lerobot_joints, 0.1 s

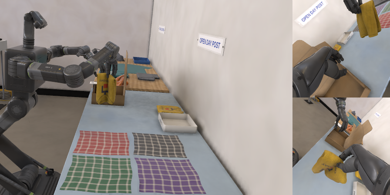R joints 91 21 -60 76 104 -84 -34, 504 -2 303, 0 7 -100, -1 100 7, 1, tips 17 37 125, 23 54 126, 9 52 127, -12 47 122, -28 49 109. L joints 74 88 -61 128 84 -47 15, 424 286 242, 22 -13 -97, -84 47 -26, 30, tips 15 -24 124, 21 -69 125, 4 -69 125, -13 -70 122, -27 -72 110. Torso joints 279. Base. Camera 564 -1727 674, 11 95 -28, 99 -9 10
{"right_j1.pos": 90.6, "right_j2.pos": 20.7, "right_j3.pos": -60.2, "right_j4.pos": 75.8, "right_j5.pos": 104.4, "right_j6.pos": -83.6, "right_j7.pos": -33.8, "right_grip.pos": 1, "right_thumb_x.pos": 16.5, "right_thumb_y.pos": 36.9, "right_thumb_z.pos": 124.9, "right_index_x.pos": 22.5, "right_index_y.pos": 53.9, "right_index_z.pos": 126.0, "right_middle_x.pos": 8.8, "right_middle_y.pos": 51.9, "right_middle_z.pos": 126.7, "right_ring_x.pos": -12.5, "right_ring_y.pos": 46.9, "right_ring_z.pos": 121.9, "right_little_x.pos": -28.1, "right_little_y.pos": 49.1, "right_little_z.pos": 109.5, "left_j1.pos": 74.1, "left_j2.pos": 87.7, "left_j3.pos": -61.0, "left_j4.pos": 127.6, "left_j5.pos": 84.4, "left_j6.pos": -47.5, "left_j7.pos": 14.6, "left_grip.pos": 31, "left_thumb_x.pos": 14.8, "left_thumb_y.pos": -24.4, "left_thumb_z.pos": 124.3, "left_index_x.pos": 20.8, "left_index_y.pos": -69.1, "left_index_z.pos": 125.4, "left_middle_x.pos": 4.1, "left_middle_y.pos": -69.0, "left_middle_z.pos": 125.1, "left_ring_x.pos": -12.7, "left_ring_y.pos": -69.9, "left_ring_z.pos": 121.6, "left_little_x.pos": -27.5, "left_little_y.pos": -71.7, "left_little_z.pos": 109.5, "t1.pos": 279.3, "forward.pos": 0.0, "left.pos": 0.0, "turn_left.pos": 0.0}

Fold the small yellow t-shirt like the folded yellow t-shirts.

{"right_j1.pos": 89.2, "right_j2.pos": 22.4, "right_j3.pos": -60.0, "right_j4.pos": 77.6, "right_j5.pos": 104.2, "right_j6.pos": -83.3, "right_j7.pos": -34.1, "right_grip.pos": 0, "right_thumb_x.pos": 21.0, "right_thumb_y.pos": 78.1, "right_thumb_z.pos": 102.3, "right_index_x.pos": 18.6, "right_index_y.pos": 30.8, "right_index_z.pos": 114.3, "right_middle_x.pos": 4.6, "right_middle_y.pos": 37.9, "right_middle_z.pos": 119.1, "right_ring_x.pos": -12.0, "right_ring_y.pos": 47.6, "right_ring_z.pos": 121.2, "right_little_x.pos": -27.6, "right_little_y.pos": 49.5, "right_little_z.pos": 109.5, "left_j1.pos": 74.1, "left_j2.pos": 87.7, "left_j3.pos": -60.9, "left_j4.pos": 127.6, "left_j5.pos": 84.3, "left_j6.pos": -47.5, "left_j7.pos": 14.7, "left_grip.pos": 31, "left_thumb_x.pos": 15.0, "left_thumb_y.pos": -24.3, "left_thumb_z.pos": 124.3, "left_index_x.pos": 20.8, "left_index_y.pos": -69.2, "left_index_z.pos": 125.4, "left_middle_x.pos": 4.1, "left_middle_y.pos": -69.1, "left_middle_z.pos": 125.0, "left_ring_x.pos": -12.7, "left_ring_y.pos": -70.0, "left_ring_z.pos": 121.6, "left_little_x.pos": -27.5, "left_little_y.pos": -71.9, "left_little_z.pos": 109.5, "t1.pos": 279.3, "forward.pos": 0.0, "left.pos": 0.1, "turn_left.pos": 0.0}
